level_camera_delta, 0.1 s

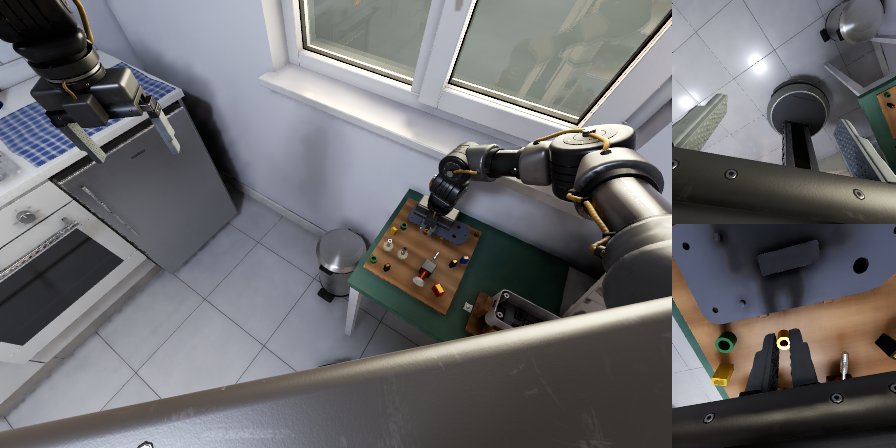R 288 746 467, 0 100 0, 83 0 -56, 13. L -334 319 358, 0 100 0, 98 0 18, 110. Base. Camera 800, 0 84 55, 100 0 0

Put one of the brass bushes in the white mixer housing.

R501451500500500500493 L500500500 B500500500
